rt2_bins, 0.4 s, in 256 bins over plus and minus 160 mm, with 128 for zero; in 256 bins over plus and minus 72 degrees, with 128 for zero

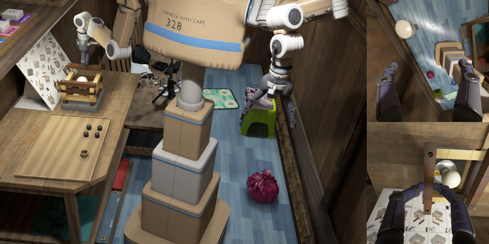R -56 -597 180, 0 -2 -100, 94 35 0, 13, tips 0 -14 145, 0 16 146. L 400 393 467, 0 0 -100, 0 -100 0, 126, tips 0 75 146, 0 -74 147. Base. Camera 1413 493 1113, -77 -28 -57, -39 92 7

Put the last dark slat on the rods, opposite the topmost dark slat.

0 128 128 122 128 128 128 255 128 128 128 128 128 128 128 128 128 128 128 128 0 128 128 128 128 128 128 128 128 128
